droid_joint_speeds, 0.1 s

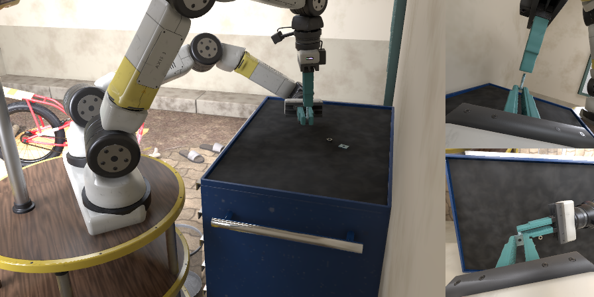R joints 8 22 16 86 -18 72 41, 619 -178 157, 5 -2 -100, 50 87 0, 18. L joints 2 69 22 60 56 95 58, 623 -173 97, -50 -86 7, -87 50 0, 10. Camera -84 -1138 568, 38 82 -43, 90 -43 -3

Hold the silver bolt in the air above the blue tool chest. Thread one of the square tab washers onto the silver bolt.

[0.00, 0.00, 0.00, 0.00, 0.00, 0.00, 0.00, 1.00, 0.00, -0.01, 0.00, 0.03, 0.00, -0.02, -0.01, 1.00]
